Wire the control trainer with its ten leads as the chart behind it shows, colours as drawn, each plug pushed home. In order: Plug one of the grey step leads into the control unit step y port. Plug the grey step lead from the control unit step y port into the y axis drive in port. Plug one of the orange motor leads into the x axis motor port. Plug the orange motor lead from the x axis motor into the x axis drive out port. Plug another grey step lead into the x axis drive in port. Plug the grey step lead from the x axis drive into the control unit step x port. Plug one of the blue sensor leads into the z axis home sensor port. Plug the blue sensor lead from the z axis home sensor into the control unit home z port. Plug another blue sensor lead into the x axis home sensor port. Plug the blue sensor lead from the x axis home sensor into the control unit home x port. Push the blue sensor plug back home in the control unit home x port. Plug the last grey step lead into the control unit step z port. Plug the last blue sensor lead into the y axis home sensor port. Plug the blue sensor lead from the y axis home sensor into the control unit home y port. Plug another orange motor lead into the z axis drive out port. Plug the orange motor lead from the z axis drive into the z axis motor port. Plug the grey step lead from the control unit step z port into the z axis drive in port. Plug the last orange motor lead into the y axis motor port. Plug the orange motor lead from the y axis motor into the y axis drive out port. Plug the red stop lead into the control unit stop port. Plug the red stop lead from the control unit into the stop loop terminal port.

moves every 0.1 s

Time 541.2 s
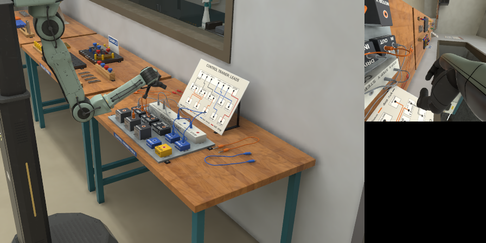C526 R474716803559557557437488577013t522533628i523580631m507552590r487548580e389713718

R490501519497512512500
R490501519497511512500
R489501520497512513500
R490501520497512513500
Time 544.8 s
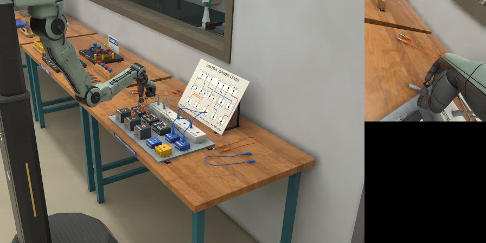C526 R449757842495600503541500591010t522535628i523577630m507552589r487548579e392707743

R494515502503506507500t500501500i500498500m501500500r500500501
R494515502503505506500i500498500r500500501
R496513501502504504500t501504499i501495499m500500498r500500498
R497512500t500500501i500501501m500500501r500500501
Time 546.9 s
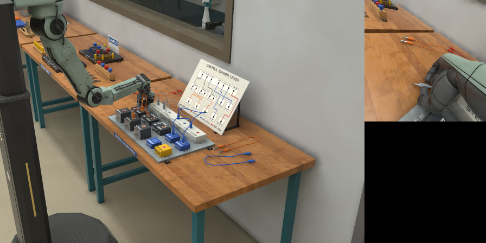C526 R444767843474596512542500591007t523537629i524575630m508552590r487548580e394706742

hold
Rt498500499
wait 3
Rt498500501i500498500
Rt499504501i501495500
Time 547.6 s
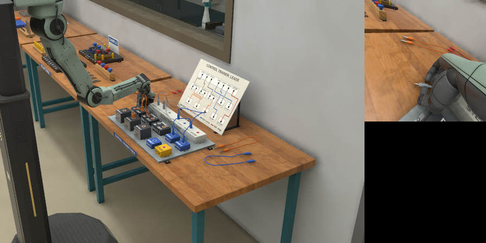C526 R444767843474596512542500591006t523538628i524574630m508552590r487548580e394706742

hold
Ri501495500
Rt498503500i500495500
Rt498503500i500495500
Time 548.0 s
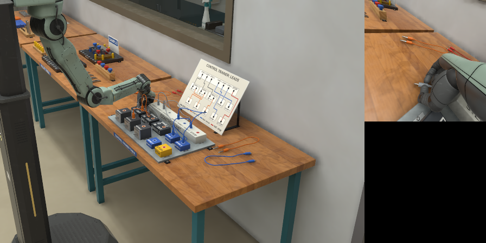C526 R444767842474596512542500591000t524542629i524568631m508552590r487548580e394706742

Rt498503500i500495500
Rt499500499i500499499
Rt499503497i501497497m500500497r500500497
Rm500499496r500500496
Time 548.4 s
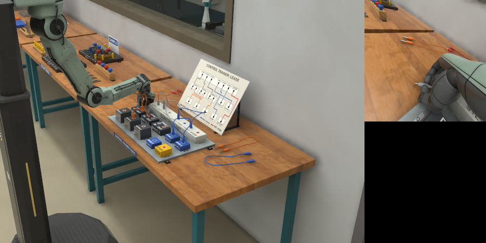C526 R444767843474596512542500591000t524542628i525567630m508552588r487548578e394706742

Rt499504498i501496498m500500496
Rt499504499m500500496r500500497
Rm500500496r500500497
Rm500500496r500500497
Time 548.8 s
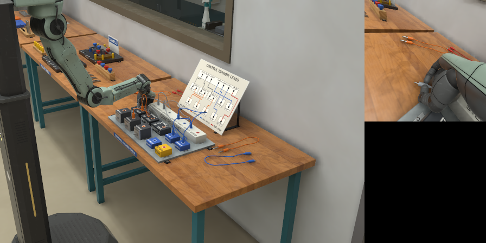C526 R444767843474596512542500591000t524542629i525567631m508552582r487548574e394706742

Rm500500496r500501497
Rt499504498i500495498r500501497
R500501499t500508497i501492496m500501498r500501498
R500500499t500511495i502489494m500501498r500501498
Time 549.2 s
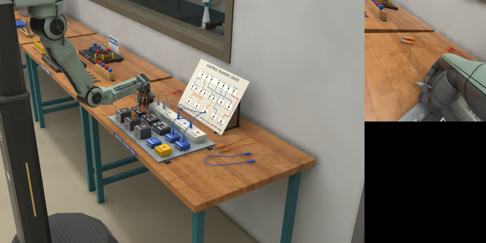C526 R444767843474596512542500591000t524542629i525567631m508553579r487550571e394706742

R500497499m500501498r500501498
R500495499t500512495i502488494m500501498r500501498
R500492499t500510495i502489494m500501498r500501498
R500490500t500507497i502492496
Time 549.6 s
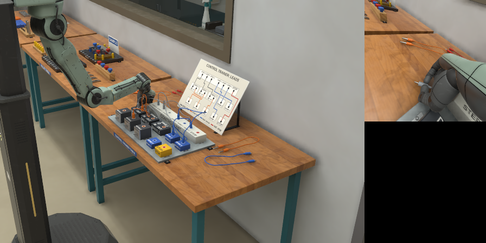C526 R444765842474596512542500591000t523543629i524567631m508554576r487551568e394707741

R500490500t500505497i501494496r500501499
R500490500
R500492500
R500494500i501494497
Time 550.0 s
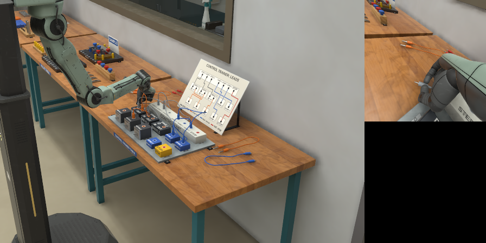C526 R444761842474596513542500591000t523542629i525567631m508554576r487552567e394707741

R500496500
hold
hold
hold
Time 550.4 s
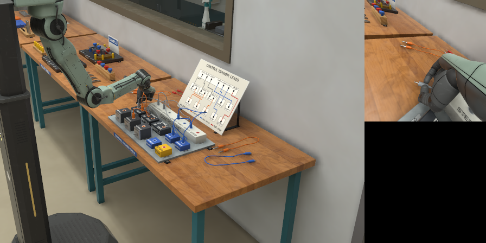C526 R444760842474596512542500591000t523542629i525567631m508554576r487552567e394707741

hold
hold
hold
hold
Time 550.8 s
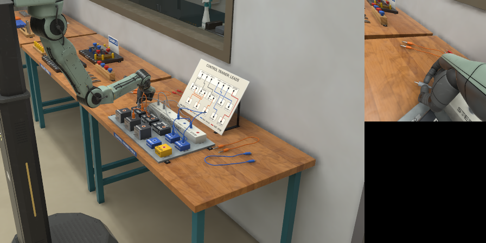C526 R444760842474596512542500591000t523542629i525567631m508554576r487552567e394707741

hold
hold
hold
hold
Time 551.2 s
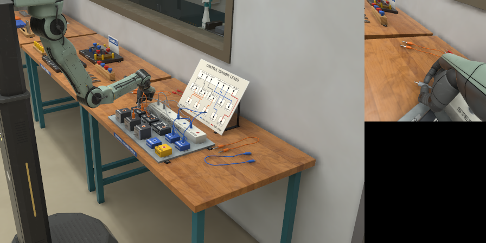C526 R444760842474596512542500591000t523542629i525567631m508554576r487552567e394707741

hold
hold
R500496500
R499493501501500499500
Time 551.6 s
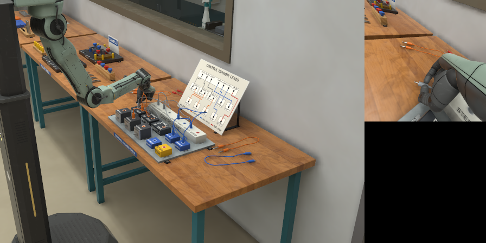C526 R444759842474596513542499591000t523542629i525567631m508554576r487552567e394707741

R499488501503500497500
R498482502504499497500
R498475504505498496500
R498470506505498495500
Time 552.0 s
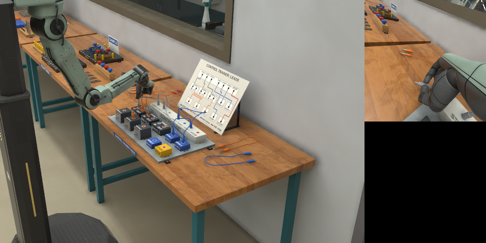C526 R444750844479596519540491591000t523542629i525567631m508554576r487552567e392708739

R498465508506497495500i501494496
R499460512506496495500
R501457516506496495500i501494497
R503456519505495495500
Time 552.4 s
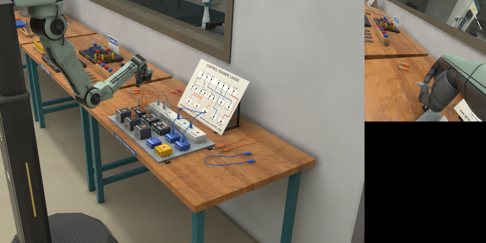C526 R444735849485596526535481592000t523542629i525567631m508554576r487552567e393707741

R505456523503494496500
R507456526502494497500
R509457526501494497500
R511458526500493498500
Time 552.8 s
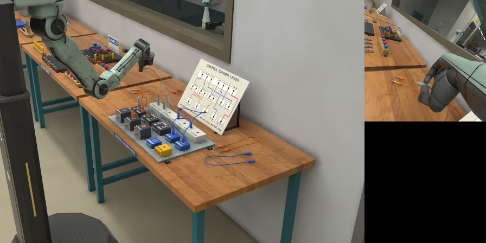C526 R447713861488595527523476594000t523542629i525567631m508554576r487552567e400700752

R512457525500493499500
R513456523500493498500i501494496
R513455520500494498500t500505498
R512454518500494498500t500506497i501493496
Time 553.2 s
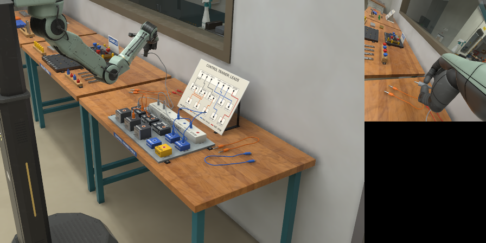C526 R453694871488596526513476596000t523542629i525566631m508554576r487552567e411686765

R510452514500494497500t501508497i502492496
R508451510501495496500t500507497i501493496
R506450507502495496500t500505498i501494497
R505450505502495495500
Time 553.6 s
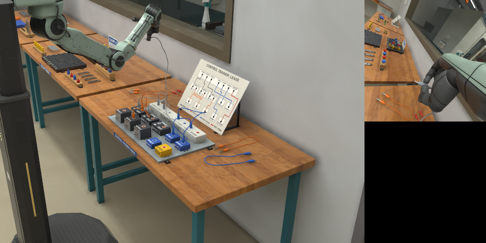C526 R456672876491596526503474597000t523542629i525566631m508554576r487552567e418673774

R504452503503496495500
R502455502503496495500
R502460501503497495500
R501466500503497496500
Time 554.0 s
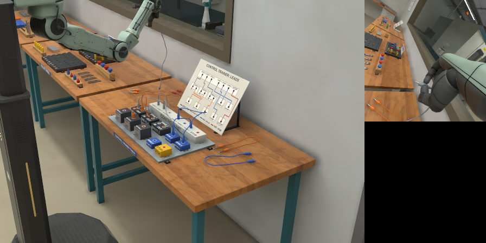C526 R457653877497595530496470595000t523542629i525566631m508554576r487552567e422663778

R500474499502498497500
R501479500502499497500
R500486500
R500491500501499499500
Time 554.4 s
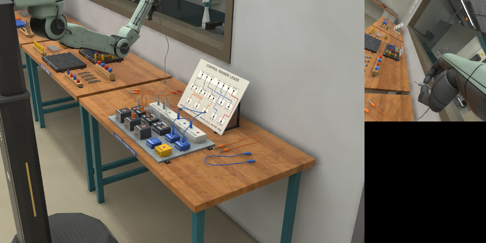C526 R457645877500595532493468594000t523542629i525566631m508554576r487552567e424658780

R500496500
hold
hold
hold
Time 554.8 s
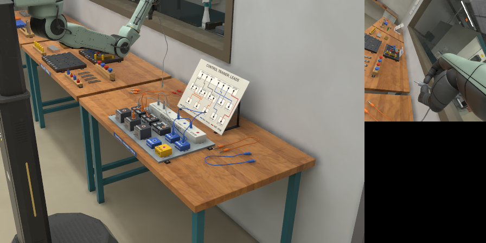C526 R458645877500594533492467594000t523542629i525566631m508554576r487552567e424658780

hold
hold
hold
hold
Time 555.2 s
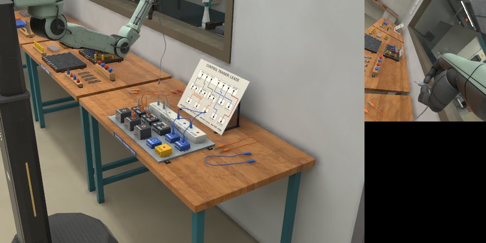C526 R458645877500594533492467594000t523542629i525566631m508554576r487552567e424658780

hold
hold
hold
hold
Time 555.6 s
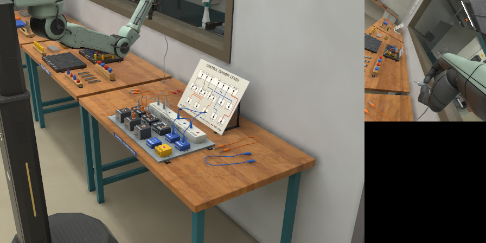C526 R458645877500594533492467594000t523542629i525566631m508554576r487552567e424658780

hold
hold
hold
hold
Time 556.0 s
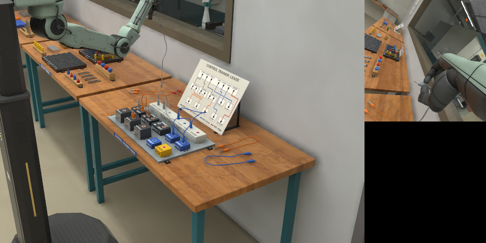C526 R458645877500594533492467594000t523542629i525566631m508554576r487552567e424658780

hold
hold
hold
hold
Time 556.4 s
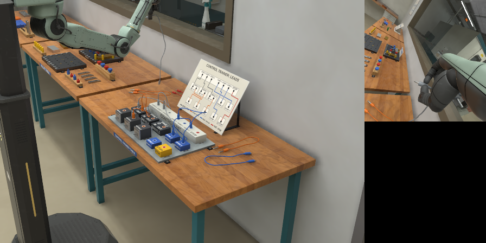C526 R458645877500594533492467594000t523542629i525566631m508554576r487552567e424658780

hold
hold
hold
hold
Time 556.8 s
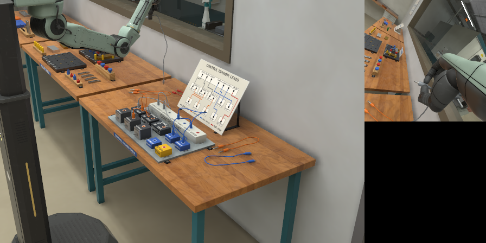C526 R458645877500594533492467594000t523542629i525566631m508554576r487552567e424658780

hold
hold
hold
hold
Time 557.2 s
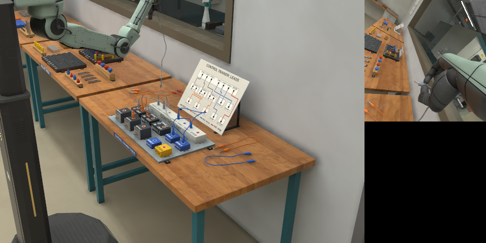C526 R458645877500594533492467594000t523542629i525566631m508554576r487552567e424658780

hold
hold
hold
hold
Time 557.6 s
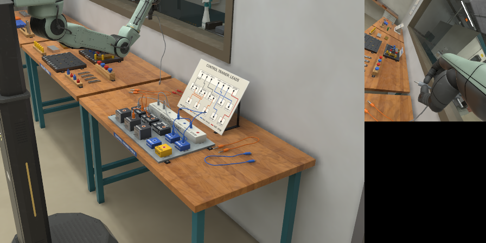C526 R458645877500594533492467594000t523542629i525566631m508554576r487552567e424658780

hold
hold
hold
hold
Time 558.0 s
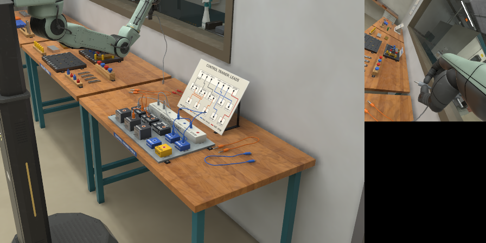C526 R458645877500594533492467594000t523542629i525566631m508554576r487552567e424658780

hold
hold
hold
hold
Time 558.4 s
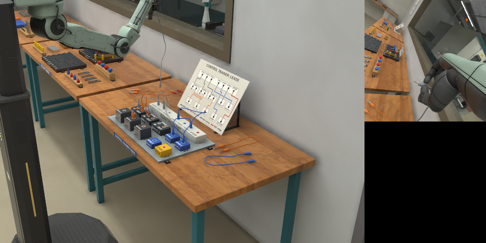C526 R458645877500594533492467594000t523542629i525566631m508554576r487552567e424658780

hold
hold
hold
hold
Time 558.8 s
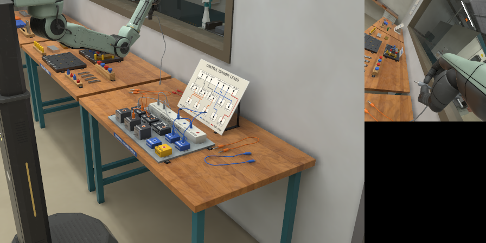C526 R458645877500594533492467594000t523542629i525566631m508554576r487552567e424658780

hold
hold
hold
hold
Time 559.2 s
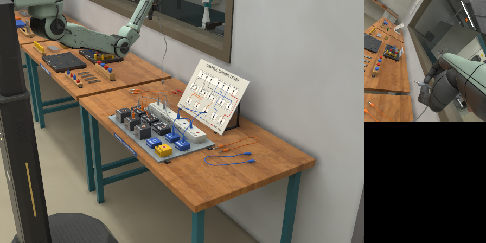C526 R458645877500594533492467594000t523542629i525566631m508554576r487552567e424658780

hold
hold
hold
hold
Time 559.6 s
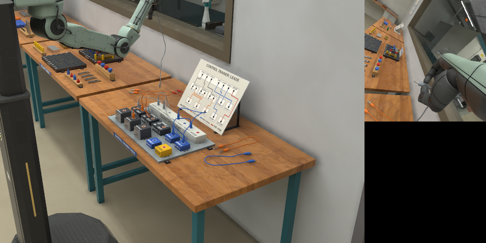C526 R458645877500594533492467594000t523542629i525566631m508554576r487552567e424658780

hold
hold
hold
hold
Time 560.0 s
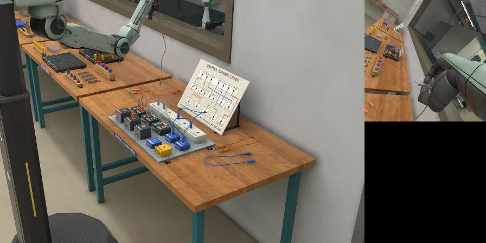C526 R458645877500594533492467594000t523542629i525566631m508554576r487552567e424658780

hold
hold
hold
hold
